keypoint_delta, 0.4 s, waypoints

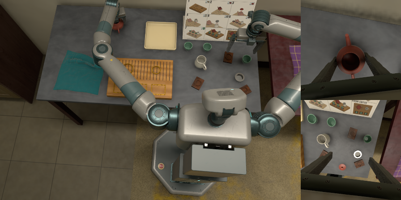R 460 1213 685, 0 100 0, 100 0 -8, 128. L -251 1436 1016, -5 98 20, 96 0 27, 91. Base. Camera 2264, -2 95 32, 100 2 0

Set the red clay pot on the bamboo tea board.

R526527502553500478448500520 L517474453471500509510499482 B500500500
